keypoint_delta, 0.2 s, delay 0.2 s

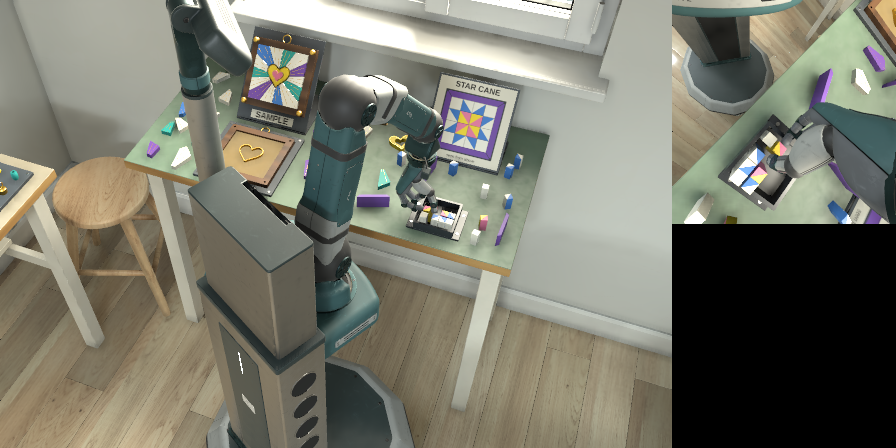R 210 1291 1181, 56 80 -22, -75 60 28, 3, tips 19 32 124, 18 60 109, 5 40 64. Base. Camera 2108, 0 75 66, 100 0 0

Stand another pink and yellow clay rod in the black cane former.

R500500500506495498494505502t498492500i500501500m500500500
